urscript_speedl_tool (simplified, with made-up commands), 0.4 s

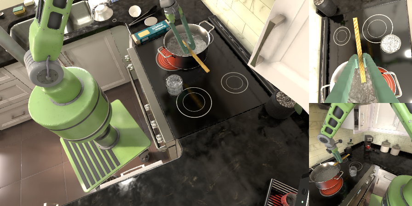R 80 759 756, 34 91 -21, -87 22 -43, 14. Camera 972, -12 86 49, 99 14 0

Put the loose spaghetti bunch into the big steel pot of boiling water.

speedl(in_tool([-0.222, -0.053, -0.066, 0.07, -0.05, -0.16]), a=5)
rq_move(241)
